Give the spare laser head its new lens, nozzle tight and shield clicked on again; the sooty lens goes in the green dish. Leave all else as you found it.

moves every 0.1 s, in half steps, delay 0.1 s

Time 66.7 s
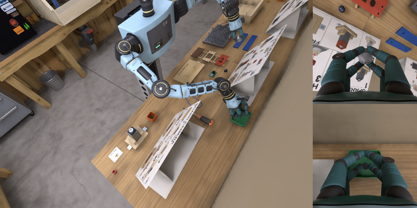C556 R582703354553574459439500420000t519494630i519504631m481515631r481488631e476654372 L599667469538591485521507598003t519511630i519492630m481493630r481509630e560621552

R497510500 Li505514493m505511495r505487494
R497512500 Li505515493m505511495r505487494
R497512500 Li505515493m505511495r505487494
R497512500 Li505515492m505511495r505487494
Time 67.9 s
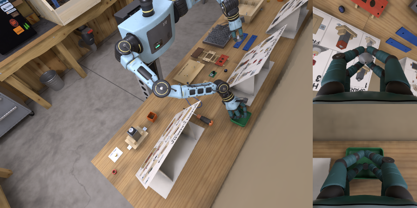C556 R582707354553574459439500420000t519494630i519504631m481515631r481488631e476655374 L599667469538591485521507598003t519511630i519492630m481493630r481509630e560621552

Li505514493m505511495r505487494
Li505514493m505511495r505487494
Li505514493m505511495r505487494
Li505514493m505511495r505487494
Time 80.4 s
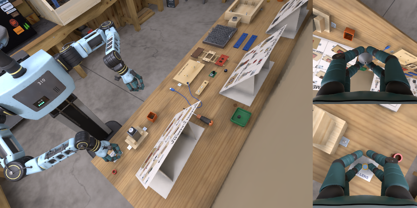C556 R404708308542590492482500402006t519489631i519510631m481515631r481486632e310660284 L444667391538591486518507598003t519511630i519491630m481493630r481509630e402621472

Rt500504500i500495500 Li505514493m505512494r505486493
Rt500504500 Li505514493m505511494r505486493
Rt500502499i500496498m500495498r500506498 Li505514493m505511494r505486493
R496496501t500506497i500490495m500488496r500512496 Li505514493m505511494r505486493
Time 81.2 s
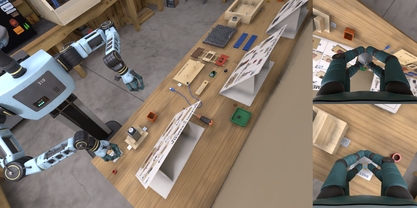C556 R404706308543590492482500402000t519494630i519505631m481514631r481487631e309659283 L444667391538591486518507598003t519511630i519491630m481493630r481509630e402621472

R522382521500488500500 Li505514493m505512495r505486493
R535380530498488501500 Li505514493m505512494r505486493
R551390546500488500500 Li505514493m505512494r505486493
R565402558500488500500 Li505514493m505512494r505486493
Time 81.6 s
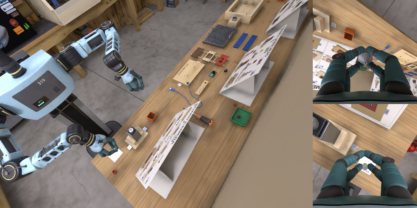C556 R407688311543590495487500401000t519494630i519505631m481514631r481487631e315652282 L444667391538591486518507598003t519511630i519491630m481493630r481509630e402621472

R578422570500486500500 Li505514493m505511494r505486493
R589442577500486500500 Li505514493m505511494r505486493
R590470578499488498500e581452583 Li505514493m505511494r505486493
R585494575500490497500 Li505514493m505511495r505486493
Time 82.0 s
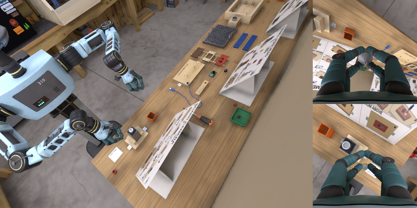C556 R420674322542591498495500400000t519494630i519505631m481514631r481487631e330644292 L444667391538591487518507598003t519511630i519492630m481493630r481509630e402621472

R563514557500492497500 Li505514493m505511495r505486493
R540526537500494497500 Li505514493m505511495r505486493
R518524516 Li505514493m505512495r505486493
Li505514493m505512495r505486493
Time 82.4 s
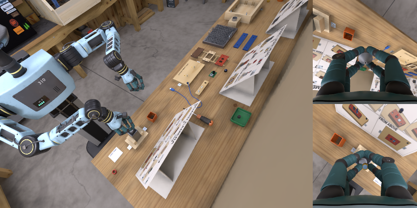C556 R433675333542591500500500400000t519494630i519505631m481514631r481487631e339639304 L444667391538591486518507598003t519511630i519492630m481493630r481509630e402620472

Li505514493m505512494r505486493
Li505514493m505512494r505486493
Li505514493m505512494r505486493
Li505514493m505511494r505486493
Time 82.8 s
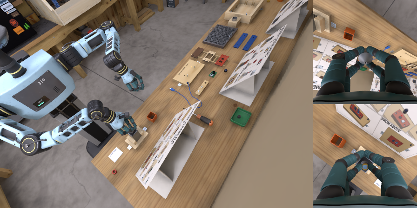C556 R434677333543590500501500400000t519494630i519505631m481514631r481487631e340640305 L444667391538591486518507598003t519511630i519492630m481493630r481509630e402620472

R497500503 Li505514493m505511494r505486493
R497502503 Li505514493m505511494r505486493
R497504503 Li505514493m505511495r505486493
R497508503 Li505514493m505511495r505486493
R496510501 Li505514493m505511495r505486493
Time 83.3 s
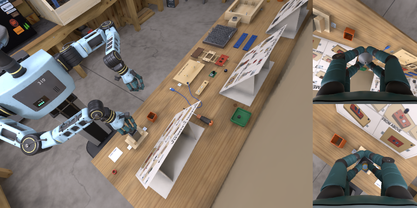C556 R434677334543590500501500400000t519494630i519505631m481514631r481487631e340640305 L444667391538591486518507598003t519511630i519492630m481493630r481509630e402620472

R496512501 Li505514493m505512495r505486493
R496512498 Li505514493m505512495r505486493
R497512500 Li505514493m505512494r505486493
R497510500 Li505514493m505512494r505486493
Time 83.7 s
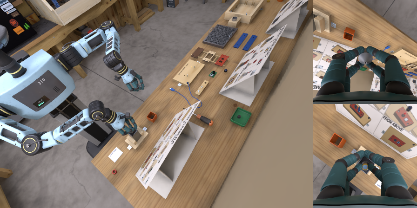C556 R434679334543590500501500400000t519494630i519505631m481514631r481487631e339641306 L444667391538591486518507598003t519511630i519492630m481493630r481509630e402620472

Li505514493m505512494r505486493
R497498500 Li505514493m505511494r505486493
Li505514493m505511494r505486493
Li505514493m505511494r505486493
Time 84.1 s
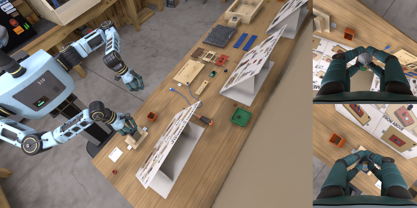C556 R434680334543590500501500400000t519494630i519505631m481514631r481487631e339641306 L444667391538591486518507598003t519511630i519492630m481493630r481509630e402620472

Li505514493m505511495r505486493
Li505514493m505511495r505486493
Li505514493m505511495r505486493
Rt500508496i500487493m500485494r500515493 Li505514493m505512495r505486493
Rt500498499i500499497m500495497r500505497 Li505514493m505512495r505486493
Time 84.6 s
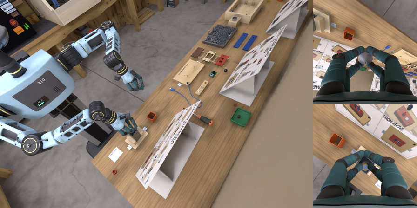C556 R434680334543590500501500400000t519494630i519505631m481514631r481487631e339641306 L444667391538591486518507598003t519511630i519492630m481493630r481509630e402620472

Rt500485501i500515501m500507500r500492500 Li505514494m505512495r505486493
Rt500481501i500521501m500512500r500487500 Li505514493m505512494r505486493
Rm500513501r500487500 Li505514493m505512494r505486493
Rm500508500r500492500 Li505514493m505512494r505486493
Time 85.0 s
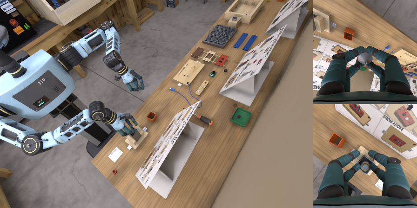C556 R434680334543590500501500400025t519478631i519519631m481521631r481479631e339641306 L444667391538591486518507598003t519511630i519491630m481493630r481509630e402620472

Rm500503500r500497500 Li505514493m505512494r505486493
Li505514493m505512494r505486493
R497492500 Li505514493m505512494r505486493
R496478498 Li505514493m505512494r505486493
R489468486500502500500 Li505514493m505512494r505486493
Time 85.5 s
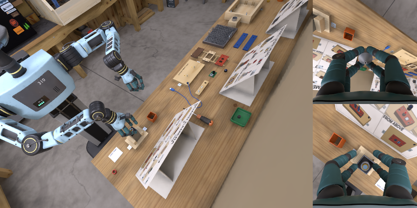C556 R434680334543590500501500400036t519474631i519526631m481526631r481474631e339641306 L444667391538591486518507598003t519511630i519491630m481493630r481509630e402620472

R473466460500506500500 Li505514493m505512494r505486493
R455474433500512500500 Li505514493m505512494r505486493
R439486407500516500500 Li505514493m505512494r505486493
R429500392500518500500 Li505514493m505512494r505486493
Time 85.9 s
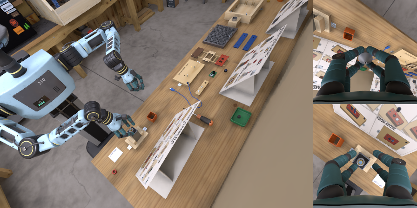C556 R431675329543590499498500400036t519474631i519526631m481526631r481474631e337641301 L444667391538591486518507598003t519511630i519491630m481493630r481509630e402620472

R426512385500520500500e431524422 Li505514493m505512494r505486493
R426526385500520503500e426522429 Li505514493m505512494r505486493
R428538388500520503500e424522436 Li505514493m505512494r505486493
R432554393500520500500 Li505514493m505512494r505486493
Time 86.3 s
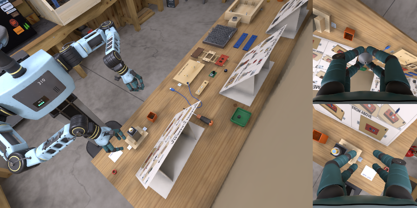C556 R420676310543590494487500401036t519474631i519526631m481526631r481474631e326645287 L444667391538591486518507598003t519511630i519491630m481493630r481509630e402620472

R435570398500520500500 Li505514493m505512494r505486493
R442584411500520500500 Li505514493m505512494r505486493
R452600426500520500500 Li505514493m505512494r505486493
R464604447500518500500 Li505514493m505512494r505486493
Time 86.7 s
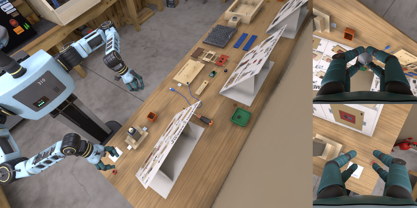C556 R410685295543590490477501403036t519474631i519526631m481526631r481474631e312651279 L444667391538591486518507598003t519511630i519491630m481493630r481509630e402621472

R476598468500516500500e474530506 Li505514493m505512494r505486493
R486574483497512500500 Li505514493m505512494r505486493
R492542494 Li505514493m505512494r505486493
R496518498 Li505514493m505512494r505486493
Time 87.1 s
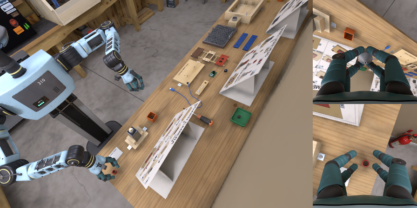C556 R405703285541590486466501406036t519474631i519526631m481526631r481474631e306656279 L444667391538591486518507598003t519511630i519491630m481493630r481509630e402620472

R497504500500500500500 Li505514493m505512494r505486493
Li505514493m505512494r505486493
Li505514493m505512494r505486493
Li505514493m505512494r505486493
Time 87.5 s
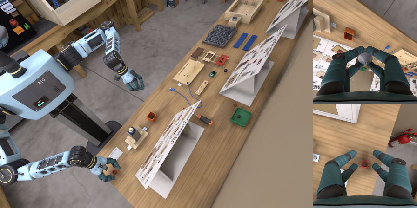C556 R404705285541590485465500406036t519474631i519526631m481526631r481474631e306657280 L444667391538591486518507598003t519511630i519491630m481493630r481509630e402620472

R500500500 Li505514493m505512494r505486493
R503502500 Li505514493m505512494r505486493
R502506499 Li505514493m505512494r505486493
R500508500 Li505514493m505512494r505486493
R497512500 Li505514493m505512494r505486493
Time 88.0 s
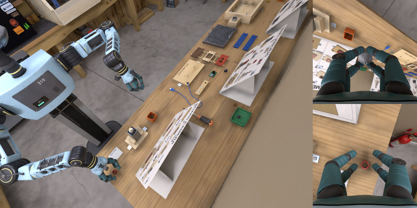C556 R405706285541590485465500406036t519474631i519526631m481526631r481474631e307657280 L444667391538591486518507598003t519511630i519491630m481493630r481509630e402620472

R497512500 Li505514493m505512494r505486493
R497512500 Li505514493m505512494r505486493
R497512500 Li505514493m505512494r505486493
R497512500 Li505514493m505512494r505486493
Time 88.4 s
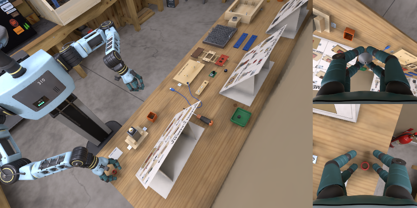C556 R405708285541590485465500406036t519474631i519526631m481526631r481474631e307658281 L444667391538591486518507598003t519511630i519491630m481493630r481509630e402620472

R497512500 Li505514493m505512494r505486493
R497508500 Li505514493m505512494r505486493
R497498500 Li505514493m505512494r505486493
Li505514493m505512494r505486493
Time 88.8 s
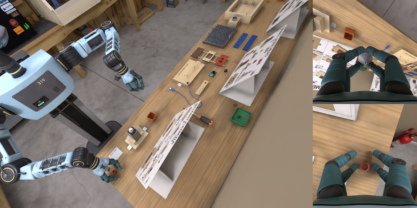C556 R405710285541590485465500406036t519474631i519526631m481527631r481474631e307658281 L444667391538591486518507598003t519511630i519491630m481493630r481509630e402620472

Rm500499500 Li505514493m505512494r505486493
Li505514493m505512494r505487493
Li505514493m505512494r505487493
Li505514493m505512494r505487493
Rt500501500i500498500m500499500r500501500 Li505514493m505512494r505487493
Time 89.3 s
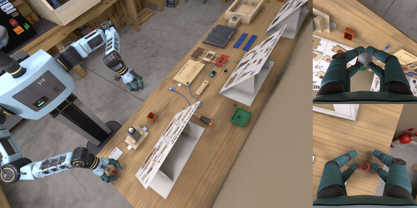C556 R405710285541590485465500406036t519474631i519526631m481526631r481474631e307658281 L444667391538591486518507598003t519511630i519491630m481493630r481509630e402620472

Rt500505500i500494500m500495500r500505500 Li505514493m505512494r505487494
Li505514493m505512494r505487494
Rt500505500i500494500m500495500r500505500 Li505514493m505512494r505487494
Rt500505500i500494500m500495500r500505500 Li505514493m505512494r505486494
Rt500505500i500494500m500496500r500505500 Li505514493m505512494r505486494
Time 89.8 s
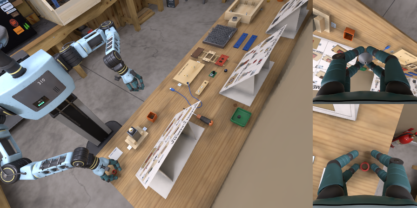C556 R405710285541590485465500406025t519479631i519520631m481521631r481478631e307658281 L444667391538591486518507598003t519511630i519491630m481493630r481509630e402620472

Rt500505500i500494500m500496500r500505500 Li505514493m505512494r505486493
Rt500505500i500494500m500498500r500502500 Li505514493m505512494r505486493
Rt500505500i500494500m500501500r500499500 Li505514493m505512494r505486493
Rt500505500i500494500 Li505514493m505512494r505486493
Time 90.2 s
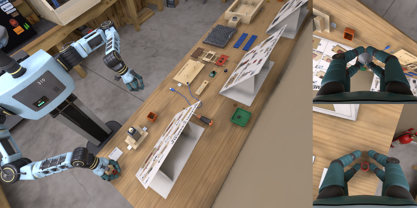C556 R405709285541590485465500406012t519485631i519513631m481518631r481482631e307658281 L444667391538591486518507598003t519511630i519491630m481493630r481509630e402620472

Rt500505500i500494500 Li505514493m505512494r505486493
Rt500505500i500494500 Li505514493m505512494r505486493
Rt500505500m500499500 Li505514493m505512494r505486493
Rt500502499i500497498m500497499r500503499 Li505514493m505512494r505486493
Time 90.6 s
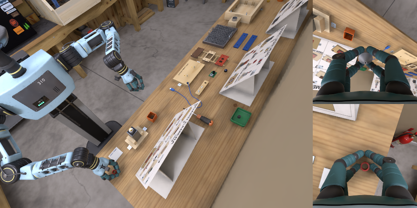C556 R405710285541590485465500406000t519492631i519507631m481519631r481481631e307658281 L444667391538591486518507598003t519511630i519491630m481493630r481509630e402620472

Rt500505497i500491495m500490497r500510497 Li505514493m505512494r505486493
Rt500509496i500485493m500485495r500516495 Li505514493m505512494r505486493
Rt500511495i500483492m500483494r500518494 Li505514493m505512494r505487493
Ri500484492m500483494 Li505514493m505512494r505487493
Li505514493m505512494r505487493
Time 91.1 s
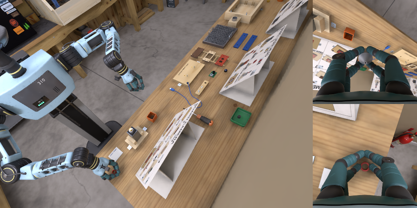C556 R405710285541590485465500406000t519494631i519505631m481517631r481483631e307658281 L444667391538591486518507598003t519511630i519491630m481493630r481509630e402620472

Li505514493m505512494r505487494
Li505514493m505512494r505487494
Li505514493m505512494r505487494
Li505514493m505512494r505487494
Li505514493m505512494r505487494
Li505514493m505512494r505487494
Li505514493m505512494r505487494
Li505514493m505512494r505487494
Li505514493m505512494r505487494
Li505514493m505512494r505487494
Li505514493m505512494r505487494
Li505514493m505512494r505487494
Li505514493m505512494r505487494
Li505514493m505512494r505487494
Li505514493m505512494r505487494
Li505514493m505512494r505487494
Li505514493m505512494r505487494
Li505514493m505512494r505487494
Li505514493m505512494r505487494
Li505514493m505512494r505487494
Li505514493m505512494r505487494
Li505514493m505512494r505487494
Li505514493m505512494r505487494
Li505514493m505512494r505487494
Li505514493m505512494r505487494
Li505514493m505512494r505487494
Li505514493m505512494r505487494
Li505514493m505512494r505487494
Li505514493m505512494r505487494
Li505514493m505512494r505487494
Li505514493m505512494r505487494
Li505514493m505512494r505487494
R498486501 Li505514493m505512494r505487494
R498464501500498500500 Li505514493m505512494r505487494
R501430507500494500500 Li505514493m505512494r505487494
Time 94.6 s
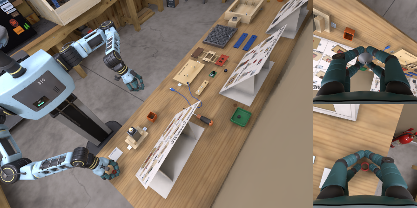C556 R405709285541590485465500406000t519494631i519504631m481517631r481483631e307658281 L444667391538591486518507598003t519511630i519491630m481493630r481509630e402620472

R506400513500488500500 Li505514493m505512494r505487494
R515382531500484500500 Li505514493m505512494r505487494
R527376548501480502500e546452499 Li505514493m505512494r505487494
R539386569501480502500e561452512 Li505514493m505512494r505487494
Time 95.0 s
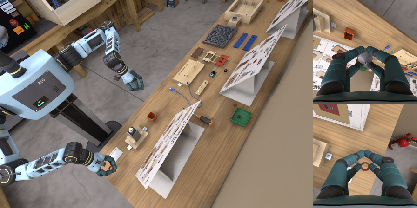C556 R407692288542590487472500404000t519494631i519504631m481517631r481483631e309654279 L444667391538591486518507598003t519511630i519491630m481493630r481509630e402620472

R549398584501480502500e573454526 Li505514493m505512494r505487494
R554418598500480500500e579460539 Li505514493m505512494r505487494
R559434607500480500500e580460550 Li505514493m505512494r505487494
R564450613500480500500 Li505514493m505512494r505487494
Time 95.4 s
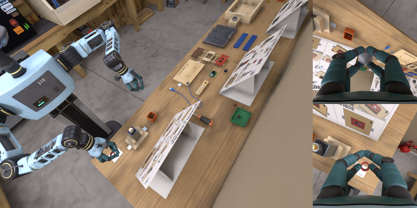C556 R416676303543590493483500401000t519494631i519504631m481517631r481483631e320647283 L444667391538591487518507598003t519511630i519491630m481493630r481509630e402620472

R565464617502480499500 Li505514493m505512494r505487494
R565482617500482497500 Li505514493m505512494r505487494
R563498614500482497500 Li505514493m505512494r505487494
R551514593500484497500 Li505514493m505512494r505487494
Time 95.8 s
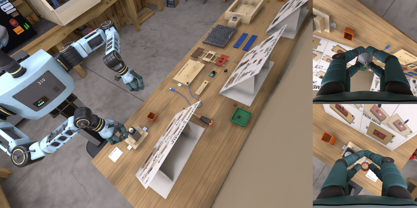C556 R427671322543590498494500400000t519494631i519504631m481517631r481483631e333641294 L444667391538591487518507598003t519511630i519491630m481493630r481509630e402620472

R535526564500488497500 Li505514493m505512494r505487494
R518526534 Li505514493m505512494r505487494
R506516513 Li505514493m505512494r505487494
Li505514493m505512494r505487494
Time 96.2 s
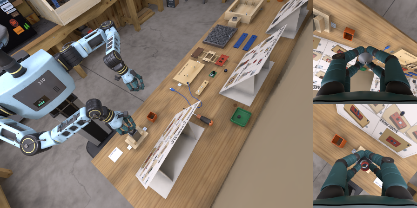C556 R434674333543590500501500400000t519494631i519504631m481517631r481483631e340640305 L444667391538591486518507598003t519511630i519491630m481493630r481509630e402620472

Li505514493m505512494r505487494
Li505514493m505512494r505487494
R497500500 Li505514493m505512494r505487494
Li505514493m505512494r505487494
R496502501 Li505514493m505512494r505487494
R496504501 Li505514493m505512494r505487494
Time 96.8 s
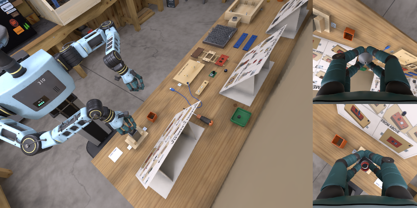C556 R434675334544590501501500400000t519494631i519504631m481517631r481483631e340640305 L444667391538591486518507598003t519511630i519491630m481493630r481509630e402620472

R496506501 Li505514493m505512494r505487494
R496508501 Li505514493m505512494r505487494
R496510501 Li505514493m505512494r505487494
R497512500 Li505514493m505512494r505487494
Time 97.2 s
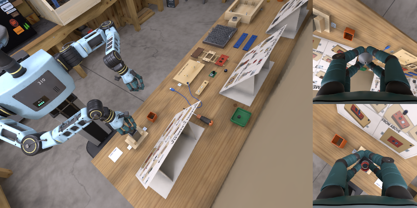C556 R434676334544590501501500400000t519494631i519504631m481517631r481483631e339641305 L444667391538591486518507598003t519511630i519491630m481493630r481509630e402620472

R497512500 Li505514493m505512494r505487494
R497510500 Li505514493m505512494r505487494
R497510500 Li505514493m505512494r505487494
R497510500 Li505514493m505512494r505487494
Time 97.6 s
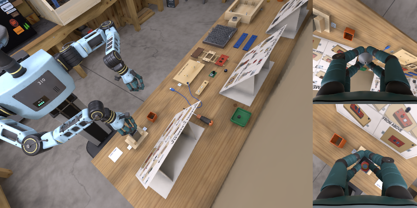C556 R434678334544590501501500400000t519494631i519504631m481517631r481483631e339642306 L444667391538591486518507598003t519511630i519491630m481493630r481509630e402620472

Li505514493m505512494r505487494
Li505514493m505512494r505487494
R497498500 Li505514493m505512494r505487494
Li505514493m505512494r505487494
